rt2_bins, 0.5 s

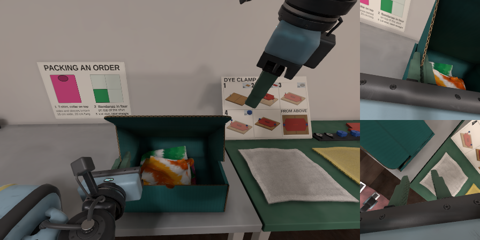R 543 -143 317, 47 10 -88, 77 -53 35, 43. L 594 143 132, 100 7 -2, 7 -99 9, 3. Base. Head 0 24. Camera 251 0 391, 91 0 -41, 0 -100 0

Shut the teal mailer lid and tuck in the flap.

0 134 181 129 99 153 173 156 128 128 128 128 128 128 245 128 128 128 128 128
